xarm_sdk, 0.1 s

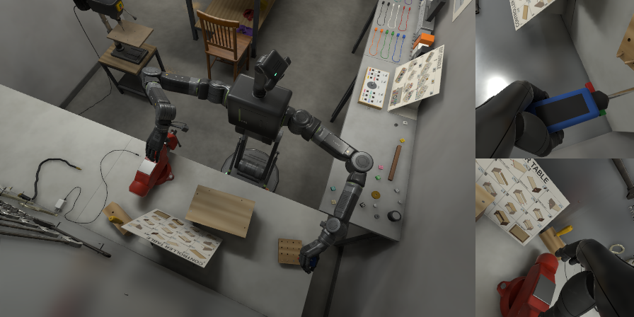R 401 -328 333, 0 -17 -98, 100 0 0, 96, tips 15 -12 123, 21 105 124, 4 106 125, -13 107 121, -28 104 102. L 594 501 207, 80 33 -50, -40 91 -4, 8, tips 12 -33 123, 20 -63 124, 5 -48 123, -12 -54 121, -28 -55 109. Base. Camera 710 220 1380, -37 -17 -91, -41 91 -1
right.set_servo_cartesian([400.8, -327.9, 332.8, 179.9, 10.0, 90.0])
right.set_gripper_position(850)
right.move_thumb(15.2, -12.0, 122.9)
right.move_index(21.0, 105.4, 124.3)
right.move_middle(3.8, 106.0, 125.0)
right.move_ring(-12.9, 107.1, 121.5)
right.move_little(-27.6, 103.9, 102.5)
left.set_servo_cartesian([593.6, 500.9, 206.9, -175.9, 59.6, -152.7])
left.set_gripper_position(71)
left.move_thumb(11.8, -32.7, 122.8)
left.move_index(19.5, -63.2, 124.5)
left.move_middle(4.6, -48.2, 122.9)
left.move_ring(-12.3, -54.3, 121.1)
left.move_little(-28.0, -55.4, 109.3)
base.move(0.0, 0.0, 0.0)

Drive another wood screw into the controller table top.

right.set_servo_cartesian([401.1, -327.6, 332.8, 180.0, 10.0, 90.0])
right.set_gripper_position(847)
right.move_thumb(15.5, -12.3, 123.3)
right.move_index(21.1, 105.6, 124.3)
right.move_middle(3.9, 106.2, 125.0)
right.move_ring(-12.8, 106.7, 121.8)
right.move_little(-27.7, 104.9, 102.2)
left.set_servo_cartesian([593.1, 501.4, 203.4, -176.7, 59.7, -153.4])
left.set_gripper_position(0)
left.move_thumb(11.7, -44.8, 119.6)
left.move_index(20.6, -54.4, 122.2)
left.move_middle(5.0, -46.8, 122.3)
left.move_ring(-11.9, -52.8, 120.8)
left.move_little(-28.0, -55.3, 109.3)
base.move(-0.1, 0.1, 0.0)
